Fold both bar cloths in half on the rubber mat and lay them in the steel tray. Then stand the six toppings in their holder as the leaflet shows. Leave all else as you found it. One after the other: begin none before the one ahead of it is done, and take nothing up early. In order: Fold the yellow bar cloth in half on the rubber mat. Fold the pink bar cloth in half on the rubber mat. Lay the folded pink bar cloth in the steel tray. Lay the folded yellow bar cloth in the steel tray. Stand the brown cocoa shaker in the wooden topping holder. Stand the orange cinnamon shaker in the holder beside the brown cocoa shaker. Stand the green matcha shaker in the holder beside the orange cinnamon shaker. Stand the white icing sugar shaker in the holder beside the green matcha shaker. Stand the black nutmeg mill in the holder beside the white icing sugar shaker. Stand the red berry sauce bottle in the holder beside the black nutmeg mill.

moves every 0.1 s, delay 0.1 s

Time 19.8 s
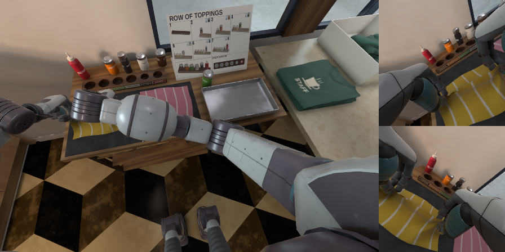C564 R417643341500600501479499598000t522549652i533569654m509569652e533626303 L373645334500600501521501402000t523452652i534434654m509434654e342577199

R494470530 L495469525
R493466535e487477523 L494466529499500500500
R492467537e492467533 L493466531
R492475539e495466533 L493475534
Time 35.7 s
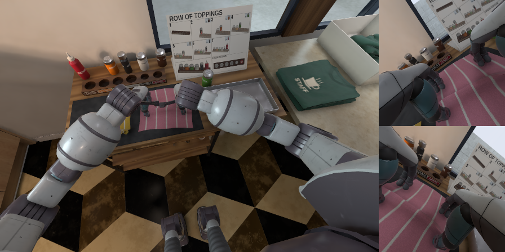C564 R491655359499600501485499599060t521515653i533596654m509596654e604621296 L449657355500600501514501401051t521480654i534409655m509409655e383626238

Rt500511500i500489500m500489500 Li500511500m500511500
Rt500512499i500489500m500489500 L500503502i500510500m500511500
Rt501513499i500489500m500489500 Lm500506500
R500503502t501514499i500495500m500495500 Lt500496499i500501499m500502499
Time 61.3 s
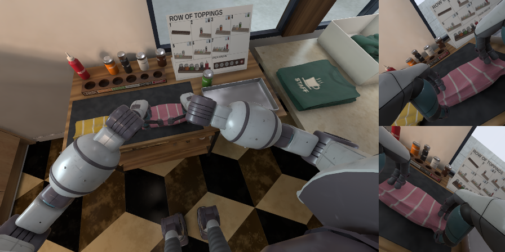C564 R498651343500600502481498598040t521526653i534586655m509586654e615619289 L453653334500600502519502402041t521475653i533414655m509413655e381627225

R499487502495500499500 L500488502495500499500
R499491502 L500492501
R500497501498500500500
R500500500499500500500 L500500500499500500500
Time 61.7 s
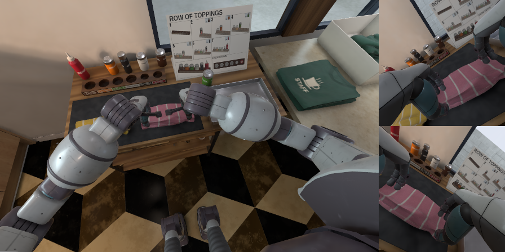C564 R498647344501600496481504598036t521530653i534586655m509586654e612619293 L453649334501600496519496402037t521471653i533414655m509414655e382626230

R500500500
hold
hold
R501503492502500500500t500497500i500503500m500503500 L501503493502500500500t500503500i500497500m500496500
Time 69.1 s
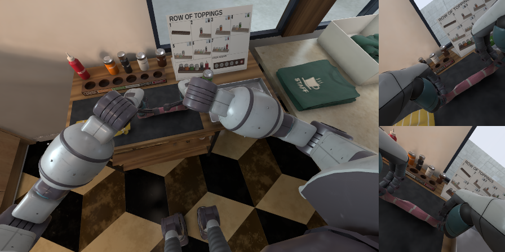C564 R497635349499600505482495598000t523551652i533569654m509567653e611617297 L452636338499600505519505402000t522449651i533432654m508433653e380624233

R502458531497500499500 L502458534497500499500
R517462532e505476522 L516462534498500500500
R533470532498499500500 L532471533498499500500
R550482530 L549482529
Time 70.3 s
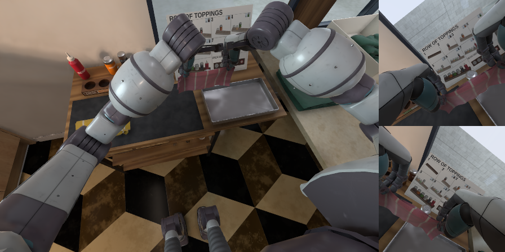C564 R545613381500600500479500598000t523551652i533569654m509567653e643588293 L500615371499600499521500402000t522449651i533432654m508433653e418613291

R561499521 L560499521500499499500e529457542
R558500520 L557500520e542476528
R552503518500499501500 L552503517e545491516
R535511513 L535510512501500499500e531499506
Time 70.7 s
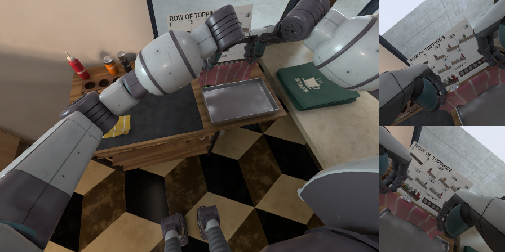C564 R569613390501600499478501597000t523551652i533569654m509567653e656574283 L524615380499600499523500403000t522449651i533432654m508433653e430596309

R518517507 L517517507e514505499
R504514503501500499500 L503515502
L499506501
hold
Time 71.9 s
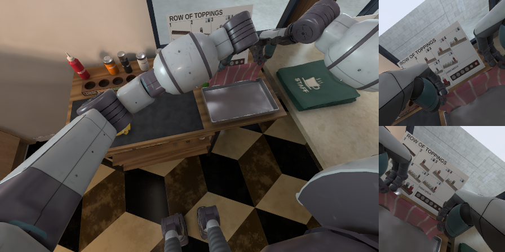C564 R579618394500600500477500597000t523551652i533569654m509567653e659571280 L534620383500600500523500403000t522449651i533432654m508433653e439596310

hold
hold
hold
hold
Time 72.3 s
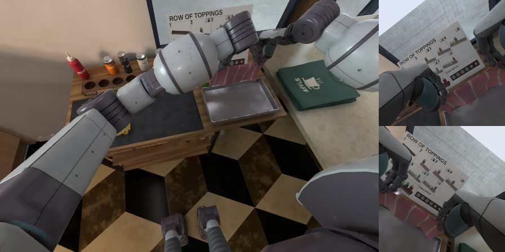C564 R579618394500600500477500597000t523551652i533569654m509567653e659571279 L534620383500600500523500403000t522449651i533432654m508433653e439596310

R502504491500501500500 L502504492
R504509483500502500500 L503509485500501500500
R504516481500502500500 L504517484500502500500
R503521487 L503522490
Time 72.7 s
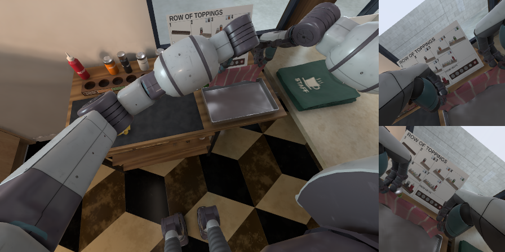C564 R580619390500600500478500598000t523551652i533569654m509567653e661569277 L535621380500600500522500403000t522449651i533432654m508433653e439598308

R500524499e499506498 L500525501e497507495
R499524510 L497524511
R498524511502500501500 L497523511502500500500
R499525503504500501500 L499525503504500501500
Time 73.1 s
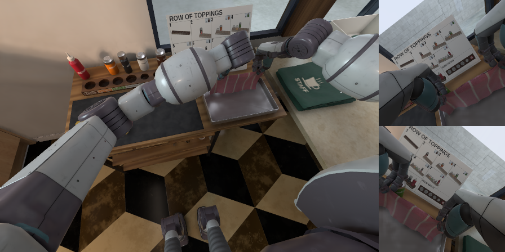C564 R580628389500600500479500598000t523551652i533569654m509567653e661570276 L535630380500600500521500402000t522449651i533432654m508433653e437601307

R503524487506500501500 L503524487506500501500
R506522474508500501500 L505521474507500501500
R507521466509500501500 L507522466508501501500e493517485
R507521466509500502500e517469476 L507522466509500502500e494515486
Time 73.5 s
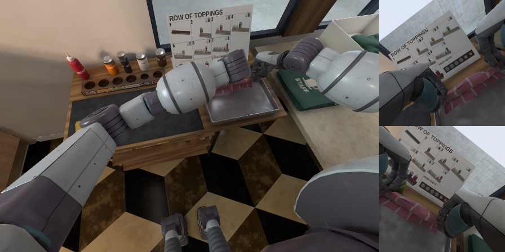C564 R581638386499600507479493598000t523551652i533569654m509567653e663571270 L536640376499600507521507402000t522449651i533432654m508433653e436607302

R507522468509500502500e516461484 L507523468509500502500e497515486
R506522469509500502500e513460491 L506523469509500502500e499516485
R505521469509499502500e509466495 L506521470509500503500e500515486
R505518472509499502500e506476495 L506518472509500503500e501513487
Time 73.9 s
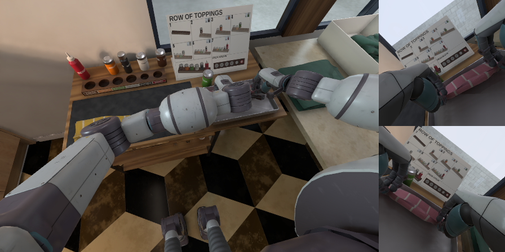C564 R584647373496598520480479596000t523551651i533569654m509567653e669557262 L538648364496598520520520404000t522449651i533432654m508433653e434613296

R505515476509500502500e504487493 L506515477509500502500e502510490
R504511481508500502500 L504513482508500502500e501508492
R502506490 L502507490e501504496
R500502497 L501502496
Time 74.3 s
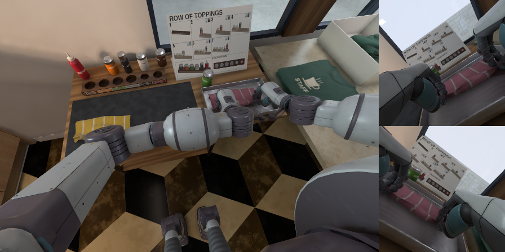C564 R585653364493595532481467592000t523551651i533569654m509567653e671550260 L540655355493594532519533408000t522449651i533432654m508433653e435617292

hold
R500501500500500500500
hold
hold
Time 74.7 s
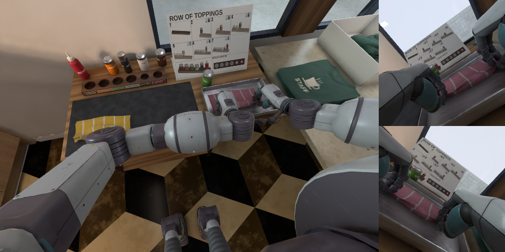C564 R585653363493594533481466592000t523551651i533569654m509567653e671550259 L540655353493594533519534408000t522449651i533432654m508433653e435618291

L500500500
Rt500508497i499494498m499498499 Lt500494498i499503499m500502499
R500499501t499495500i500505500m500508501 Lt500506501i500494501m500492501
R500498501t499481501i500514500m500518501 L500499501t499520502i501484501m501482502
R500498501t499477502i501519500m500518501 L500498501t499524503i500485501m500482502
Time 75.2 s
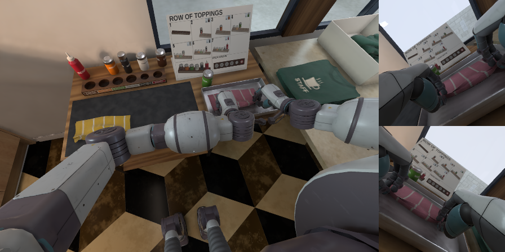C564 R585653363493594533481466592000t522550651i533569654m509569653e671550259 L540655353493594533519534408000t522449651i533430654m509432653e435618291

R500498501i501515501m500514501 L500497502t499518501i501486500m500486501
R500497502 L499497501t500511501m500493500
R499496502t500497500i500503500 L499497502t500508500
R499496502 L499497502t500506500
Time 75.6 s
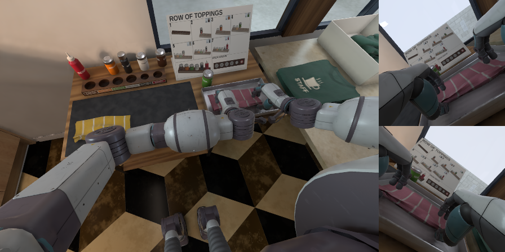C564 R585652364493594533481466592040t521528653i534588655m509589654e671549260 L540654354493594533519534408038t521471653i534412654m509412654e435617292

R500496502 L500497502t500502500
R500496503 L500496502t500499500
R500492502498500500500 L500492502498500499500t500498500
R499487501494500499500 L500486501494500498500t500498500
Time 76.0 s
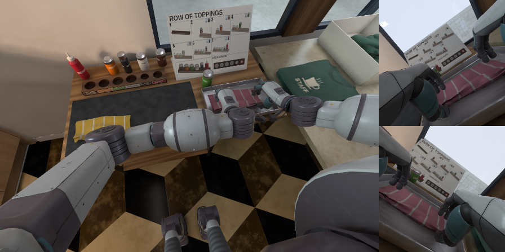C564 R585651364493594533480466592042t521527653i534589655m509589655e671548261 L540653355493594533519534408044t521475653i534411654m509411654e435617292

R500478501490499498500 L500479500490499498500e503494507
R500472500485499497500 L500472499486499497500e506492509
R495470500484499496500 L495470499485499497500e503492508
R484477497487499497500 L483477496487499497500e491495502
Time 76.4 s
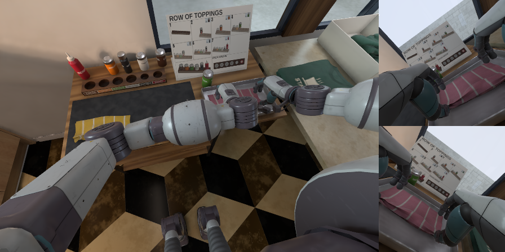C564 R585643364495598521479478595042t521527653i534589655m509589655e671535267 L540645354496598521521522405042t521473653i534411654m509411654e436615294

R474485493491500498500 L473486493491499498500e480499498
R468490490494500499500e496577481 L467490491494499499500e472500494
R459494489 L459493490e464500489
R451498489 L451497489e455499484
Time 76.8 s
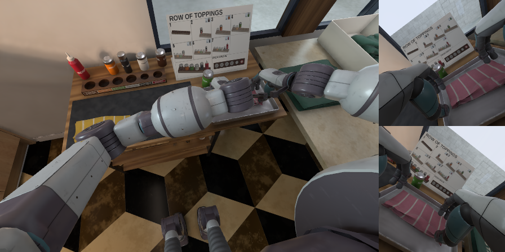C564 R577636361498600507478493597042t521527653i534589655m509589655e670550263 L531638351499600507523507403042t521473653i534411654m509411654e429614294

R443501487 L444501487499500500500e447499479
R438500486 L439500486e443497475
R437500486 L437500486e441494471
R437500485499500500500 L437501484e441491468
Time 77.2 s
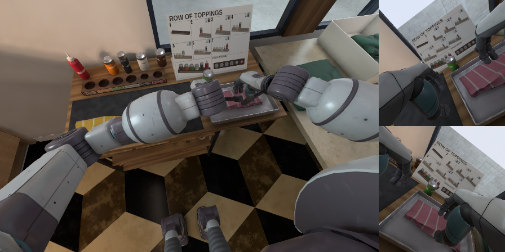C564 R555635356498600506477493597042t521527653i534589655m509589655e660582263 L510637346499600506523506403042t521473653i534411654m509411654e408613286

R437500485 L438500485e442488465
R437500485 L438500485e443485462
R437501485 L437500485e443481459
R437501485 L437500485e444477456
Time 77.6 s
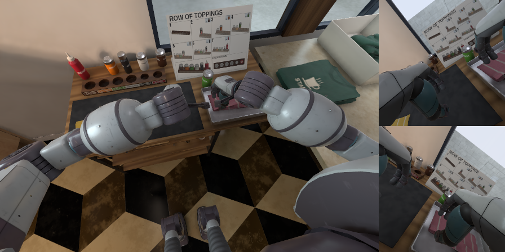C564 R529635350498600506477494597042t521527653i534589655m509589655e639608272 L484637340499600506523506403042t521473653i534411654m509411654e385609271

R437500485 L438500484e446474454
R437500486 L438500485e449470451
R437501486 L437501485e451465449
R437500485 L437500485e454460447
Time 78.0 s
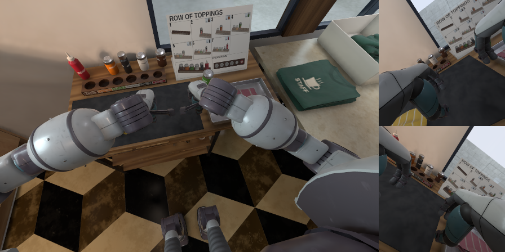C564 R504635344498600506477494597042t521527653i534589655m509589655e614624281 L459637334499600506523506403042t521473653i534411654m509411654e363599252

R437500484 L438500484e458457446
R437500485 L437499485e463454445
R437500485 L437500485e468451446
R438500485 L437500485e472448447
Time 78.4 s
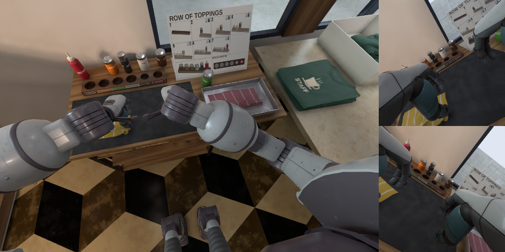C564 R478635338499600506477494597042t521527653i534589655m509589655e587634287 L434637328499600506523506403042t521473653i534411654m509411654e345582231

R438500485 L438500485e477446449
R438501486 L438500484
R437500486e439501502 L437499485
R438501485e441499501 L437500485
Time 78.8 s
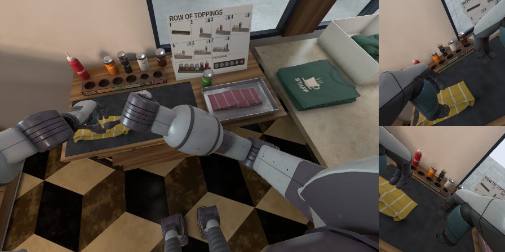C564 R453635332499600506477494597042t521527653i534589655m509589655e561637290 L408637321499600506523506403042t521473653i534411654m509411654e336560210

R440501485e445497499 L439501486
R444504486e450496496 L444504486
R459511491e468498494 L459511490
R478519495e488501493 L478519494
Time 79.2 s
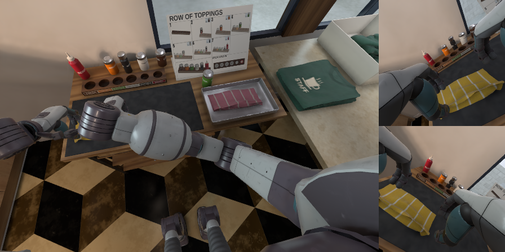C564 R429636326499600506477494597042t521527653i534589655m509589655e538636289 L384638315499600506523506403042t521473653i534411654m509411654e334541195

R494518499 L493517499
R500509500
hold
hold
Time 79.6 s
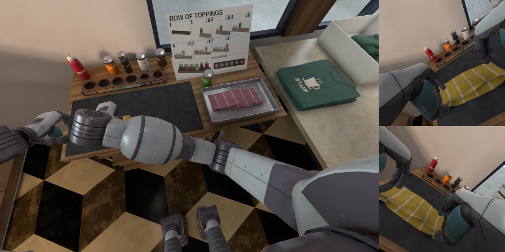C564 R423642324499600506477494597042t521527653i534589655m509589655e535636287 L378643314499600506523506403042t521473653i534411654m509411654e334540193

L500500499
hold
hold
hold
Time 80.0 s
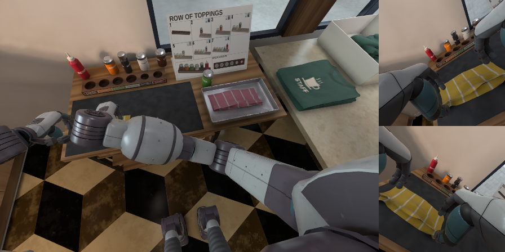C564 R423642324499600506477494597042t521527653i534589655m509589655e536636287 L378643314499600506523506403042t521473653i534411654m509411654e334540194

R499506494501501500500t500501500i500499500m500499500 L499506499m500501500
R497513488 L497513497501501500500m500500501
R497518488t501507499i500497499m500497499 L497518497t500493499i499503500m500503499
R498518494t500501500i500499500m500499500 L497517498t500499500i500501500m500501500
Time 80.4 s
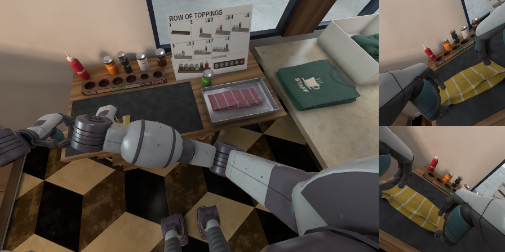C564 R422645322499600507478493597040t521528653i534588654m509589655e535637285 L377647313499600506522506403042t521473653i534411654m509411655e334541194

R500518499t500502500i500499500m500498500 L500517500t500499500m500502499
R501518501t500508499i499496500m500495499 L500517500t501491499i499504500m500506499
R501517500t500499500i500501500m501500500e507502498 L500517501t500500501i500501500m500501500
R500516499i500500501m500501500 L500516500t500497500i500502500m500501500
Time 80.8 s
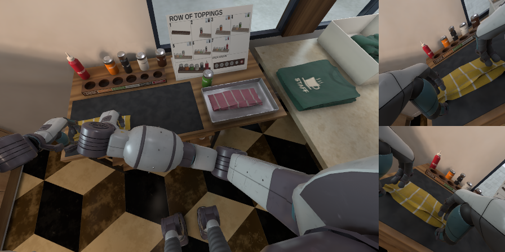C564 R422652321499600507478493597030t522534652i533585654m509585654e537639282 L377654313499600506522507403031t522466652i533414654m509416654e334544195

R500510500 L500510500t499504501i500499500m500498501
Ri500499500
Lt500503500
Rt500498501 Lt500504500m500499500
hold
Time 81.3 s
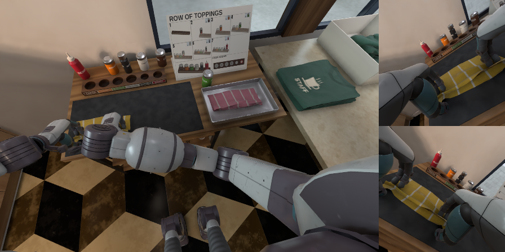C564 R422655321498600506478493597035t521531652i533586655m509587654e538639282 L377657313499600506522507403033t522468653i533414654m509414654e334547196

Rt500501501i500496500m500497500 Lt500498500i500503500m500504500
R500502501t500504500i500493500m500494500 L500501501t500494501i500506500m500508500
R500502502t500508500i500490500m500491500 L499501502t500490501i500509500m500510500
R499502503t500511500i500495500m500490500 L499501503t500490500i500510500m500505500
R499503504i500495500m500496500 L499502504t500494499i500505500m500505500
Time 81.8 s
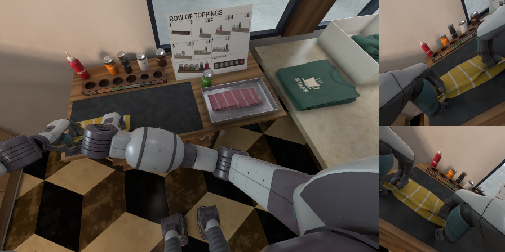C564 R422655321498600506478494597027t521532653i534579655m509581654e538639283 L377656314499600506522506403025t522466654i533420654m509421655e334547197

R500503504t500505500i500497500m500496500 L499502504i501500500m500501500
R500503504t501504499i500498500m500499500 L499502503t501490497i500503499m500505498
Rt501512497i499496499m500495499 L499502503t502482495i499507498m499508497
R500504504t502518495i499493498m500493498 Lt502478493i498510497m499510496
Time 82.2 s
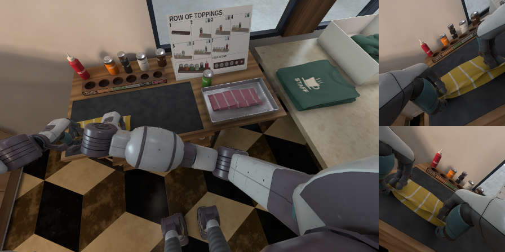C564 R422655322498600506478494597017t521537654i534574655m509574654e538639283 L376657314499600506522506403013t522458653i534425654m509426654e334547197

R500503504m500494498 L499500502
L500500501t500491497m500504498
Rt500502500i500499500 Lt500494498i500504499m500503499
Rt500500501m499500500 Lt500497499i500503499m500501500
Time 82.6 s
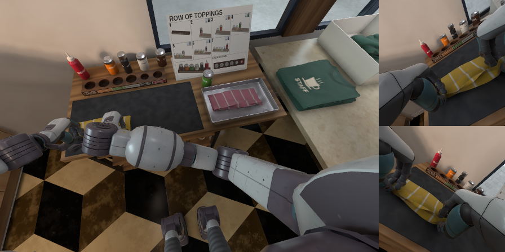C564 R421655323499600506478493597000t522550651i533569653m509569653e538639283 L376657315499600507522507403000t523447650i533429653m508431652e334548197

Rt500498501i500500501m500500501 Lt499500501i500502500m500500501
Lt499502501i500501500m500499501
Rt500498501 Lt499503501
hold
Rt499498501 Lt499503501i500499501
Lm501499501
Lt499502501m501498501
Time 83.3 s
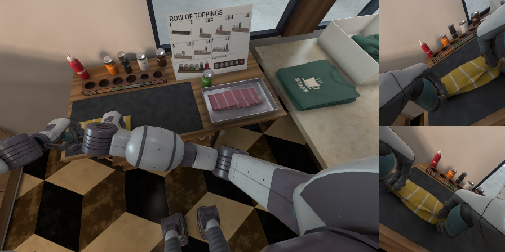C564 R421655323498600507478493597000t522548652i533569654m509569654e538639283 L377657315499600507522507403002t522452652i533429655m509431653e334548197

Rt499499500 Lt500501500m500499501
Rt500503499i500498499m500497499 Lt500496499i500503499m500502500
Rt500509497i500495498m500495498 Lt501490497i499506498m499505498
Rt501513495i499493497m499493497 Lt501487495i499507497m499506497
Ri499494498 Lt501488496
Rt501512496 L499501500i499505498m500506498
R500502500
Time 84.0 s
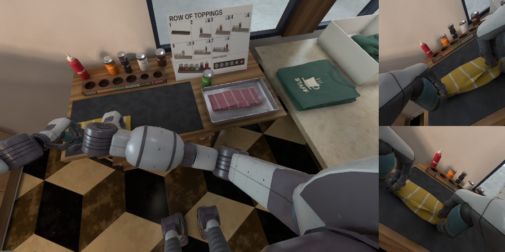C564 R421655323498600507478493597000t522550652i533567654m508568653e538639283 L377657315499600507522507403000t522449651i533431653m508432653e334548197

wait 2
Li499506498
R500500501 L500500500
R500492503 L500492501
R500481505499500500500 L501481502499500500500
R499470508498500500500e490492512 L501471504498500500500
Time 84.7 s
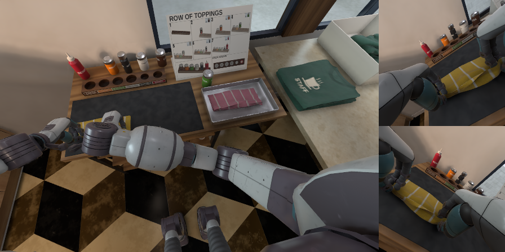C564 R422655323499600507478493597000t522550652i533567654m508568653e538639283 L377656315499600507522507403000t522449652i533431654m509432653e334547197

R499466508e488490515 L502466504
R500468509498500499500e487490514 L502468503498500500500
R500473506e488493510 L501473502
R499482504e492495507 L501484502499500499500
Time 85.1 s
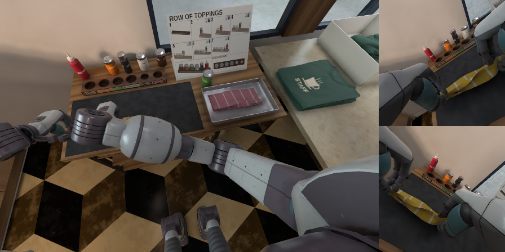C564 R421642326499600504478496597000t522550652i533567654m508568653e534636288 L377644316499600504522505403000t522448652i533431654m509432653e334542195

L500493501
R500500501
hold
hold
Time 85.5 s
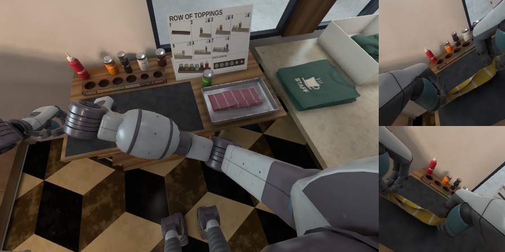C564 R421638327499600504478496597000t522550652i533567654m508568653e532634290 L377639317500600504522504403000t522448652i533431654m509432653e334540194

hold
R498491507499500500500e498491515 L498491507
R496480515e495482529 L495481515499500500500
R493467526499500500500e492470543 L493468525498500500500
R493463532498500500500e490466544 L493462531
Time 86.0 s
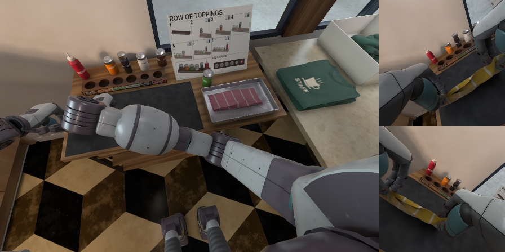C564 R421634330499600503478497597000t522550652i533567654m508568653e531631295 L376636320499600503522503403000t522448652i533431654m509432653e334540195

R501457537498500500500e493468538 L501458536498500500500
R513460536498500500500e501477528 L513461536
R533471532498500500500e520489519 L534471533499500500500
R551484528e544491521 L551483528e505531545
